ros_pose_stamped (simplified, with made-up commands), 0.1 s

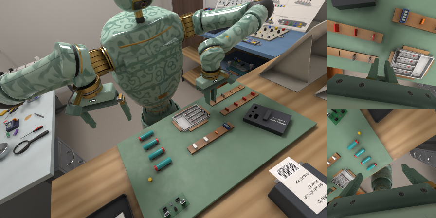R 411 -285 199, -1 0 -100, -38 -93 0, 110. L 433 105 68, 1 0 -100, -1 -100 0, 18. Base. Camera 822 -239 533, -69 23 -68, 48 86 -20
right_pose: {position: {x: 0.4107, y: -0.2849, z: 0.1987}, orientation: {x: 0.981, y: -0.193, z: -0.006, w: 0.000}}
right_gripper: {position: 0.1100}
left_pose: {position: {x: 0.4330, y: 0.1052, z: 0.0683}, orientation: {x: 1.000, y: -0.004, z: 0.004, w: 0.002}}
left_gripper: {position: 0.0178}
base: {forward: 0.0000, left: 0.0000, turn_left: 0.000}

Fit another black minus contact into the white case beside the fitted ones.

right_pose: {position: {x: 0.4107, y: -0.2843, z: 0.1988}, orientation: {x: 0.981, y: -0.193, z: -0.006, w: 0.001}}
left_pose: {position: {x: 0.4249, y: 0.1555, z: 0.0682}, orientation: {x: 1.000, y: -0.004, z: 0.002, w: 0.001}}
